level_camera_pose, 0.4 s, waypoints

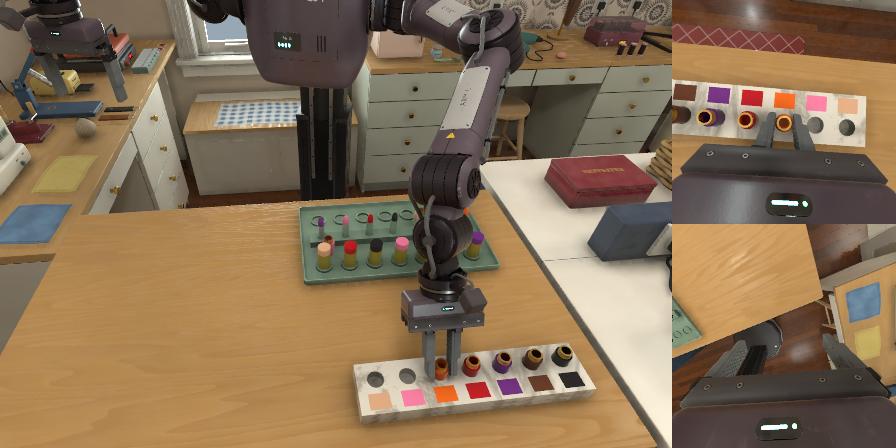R -444 317 718, 0 100 0, -98 0 18, 110. L 167 572 321, 6 88 -48, -99 0 -12, 24. Base. Camera 1500, 1 66 75, 100 -1 0
R389579429500600500402500518110 L542643330506588452401500488024 B500500500

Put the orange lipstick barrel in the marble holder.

R389579430 L542643331506588453401500488038
